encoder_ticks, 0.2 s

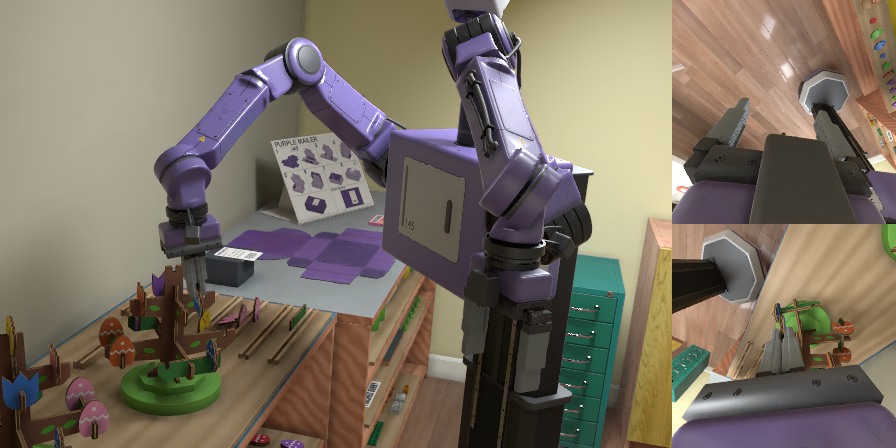R joints 135 4 28 85 134 76 -78, 521 -111 1049, -14 -4 -99, 99 -3 -14, 5. L joints 155 -14 -57 118 53 -74 -48, 333 484 1149, 0 0 -100, 0 -100 0, 94. Torso joints 816. Base. Camera 922 1194 1560, -44 -86 -27, -90 44 6
3578,2095,2364,3017,3577,2918,1156,5,3816,1889,1402,3387,2645,1200,1506,94,816,0,0,2048

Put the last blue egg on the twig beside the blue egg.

3499,2072,2347,2887,3569,2955,1075,0,3817,1890,1401,3388,2645,1201,1504,94,816,0,0,2048
